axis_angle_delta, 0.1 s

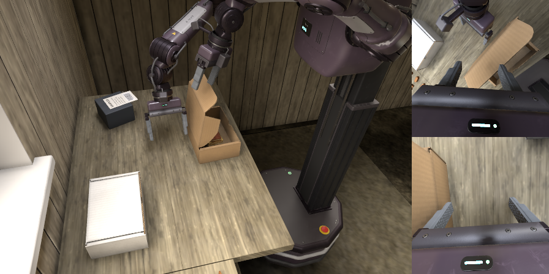R 607 3 864, -1 42 -91, 100 3 0, 110. L 487 22 1065, 33 0 -94, -76 -60 -26, 71. Base. Camera 686 805 1565, -19 -72 -67, -97 25 1

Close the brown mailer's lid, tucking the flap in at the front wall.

right position: -1.3 -0.2 0.0; rotation: 0.84 0.54 0.00 0.1
left position: -2.9 -0.2 -3.2; rotation: 0.98 0.07 -0.18 0.8; gripper: 7.1
base: 0.0 0.0 0.0
